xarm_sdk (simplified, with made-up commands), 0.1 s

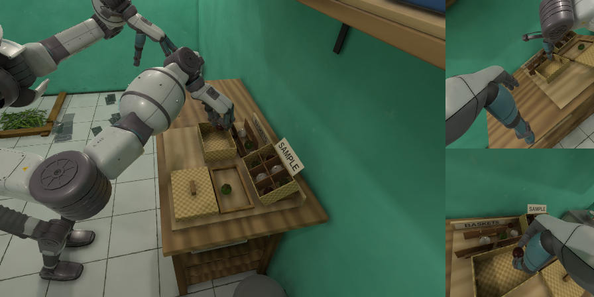R 881 17 134, 9 15 -98, 84 -54 0, 16, tips 21 33 153, 23 83 155, 9 54 84. L 631 238 265, 0 0 -100, -100 0 0, 119, tips 22 14 152, 30 -130 154, 6 -130 154. Base. Camera 826 -681 649, 7 74 -67, 100 -5 6
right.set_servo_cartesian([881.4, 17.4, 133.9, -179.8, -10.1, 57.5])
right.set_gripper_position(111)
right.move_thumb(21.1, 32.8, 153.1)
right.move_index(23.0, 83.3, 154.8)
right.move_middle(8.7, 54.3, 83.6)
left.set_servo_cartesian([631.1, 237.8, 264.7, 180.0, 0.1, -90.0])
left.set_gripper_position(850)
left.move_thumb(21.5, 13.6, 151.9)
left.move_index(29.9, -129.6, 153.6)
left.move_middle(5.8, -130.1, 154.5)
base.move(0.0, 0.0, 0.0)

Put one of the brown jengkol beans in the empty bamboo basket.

right.set_servo_cartesian([874.0, 57.2, 126.5, -179.8, -10.0, 56.5])
right.set_gripper_position(5)
right.move_thumb(21.6, 39.4, 151.9)
right.move_index(23.4, 77.2, 153.5)
right.move_middle(8.6, 54.3, 83.5)
left.set_servo_cartesian([631.1, 238.1, 264.8, 180.0, 0.0, -90.0])
